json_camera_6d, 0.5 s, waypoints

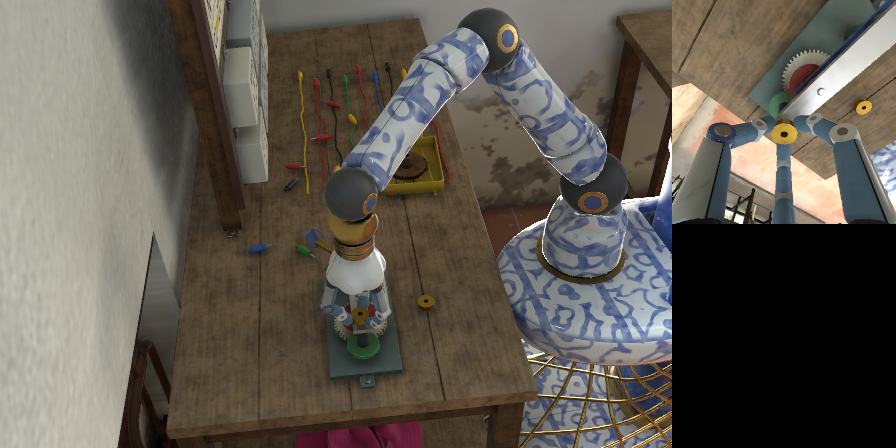R 38 144 1214, 7 73 67, 95 -25 18, 24, tips 0 -20 146, 17 10 146, -18 10 146. Base. Camera 1037, -8 -74 -67
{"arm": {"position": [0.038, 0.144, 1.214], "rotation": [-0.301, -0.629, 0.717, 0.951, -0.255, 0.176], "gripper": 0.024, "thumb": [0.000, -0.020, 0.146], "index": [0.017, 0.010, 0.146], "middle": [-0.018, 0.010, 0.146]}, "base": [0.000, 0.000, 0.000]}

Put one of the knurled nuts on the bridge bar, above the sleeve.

{"arm": {"position": [0.039, 0.145, 1.215], "rotation": [0.592, -0.572, 0.567, 0.803, 0.362, -0.473], "gripper": 0.009, "thumb": [0.000, -0.010, 0.141], "index": [0.007, 0.004, 0.141], "middle": [-0.007, 0.001, 0.140]}, "base": [0.000, 0.000, 0.000]}
